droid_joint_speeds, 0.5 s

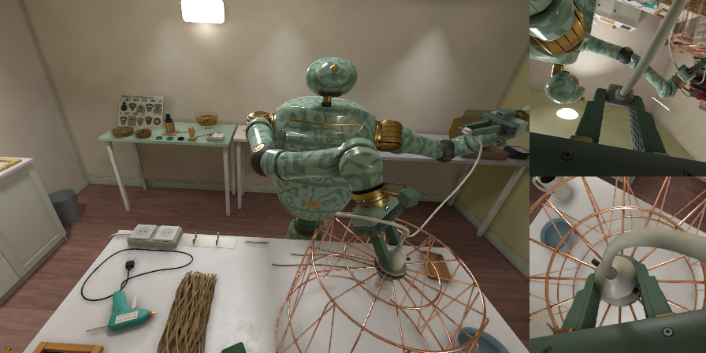R joints 91 -7 -59 53 96 -96 34, 594 113 403, 34 44 -83, 77 -64 -3, 38. L joints -47 60 100 98 -72 147 -101, 138 460 540, 21 -96 -21, 97 22 -4, 27. Torso joints 452. Base. Camera 988 -114 794, -86 -9 -51, -13 99 3

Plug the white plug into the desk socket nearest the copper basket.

[-0.10, 0.09, 0.06, 0.13, 0.04, 0.03, -0.26, 1.00, 0.00, 0.00, 0.00, 0.01, 0.01, -0.01, 0.01, 0.99, 0.000, 0.000, 0.000, 0.000]
